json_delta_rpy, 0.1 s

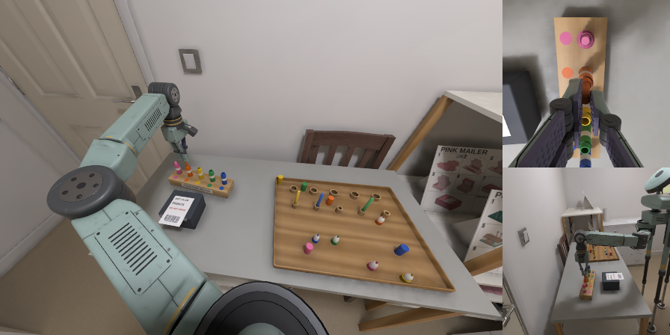R 742 355 151, -1 1 -100, 99 -16 -1, 8. Base. Camera 239 11 580, 73 10 -67, 13 -99 0

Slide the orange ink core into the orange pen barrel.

{"arm": {"position": {"x": 0.4, "y": -0.4, "z": -6.2}, "grip": 0.06}}
